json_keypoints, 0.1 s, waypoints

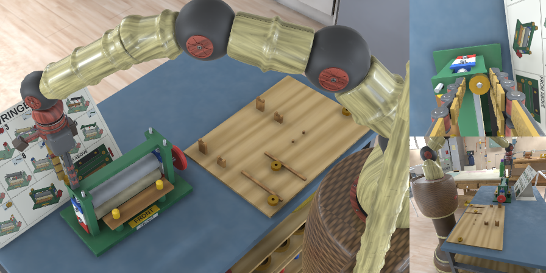R 668 407 1050, -1 -1 -100, 99 -14 -1, 35. Base. Camera -244 782 2110, 52 -47 -71, -70 -71 -4
{"arm": {"points": [669.1, 408.0, 1170.4, 640.8, 410.7, 1050.6, 695.7, 403.2, 1050.3]}, "base": [0.0, 0.0, 0.000]}

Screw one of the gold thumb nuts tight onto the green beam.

{"arm": {"points": [668.6, 408.1, 1170.8, 641.9, 397.8, 1051.0, 693.8, 417.4, 1050.6]}, "base": [0.0, -0.2, 0.000]}
